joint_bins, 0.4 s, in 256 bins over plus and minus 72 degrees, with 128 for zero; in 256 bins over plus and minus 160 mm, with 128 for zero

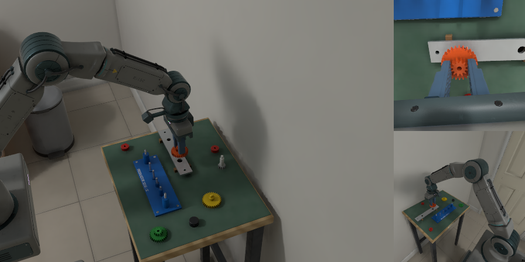R joints 4 37 7 89 -5 54 0, 628 1 82, 1 0 -100, -6 100 0, 23. Torso joints 499. Base. Camera 333 -948 1014, 26 70 -66, 93 -37 -2

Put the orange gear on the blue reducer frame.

134 112 127 156 130 115 125 0 128 128 128 128
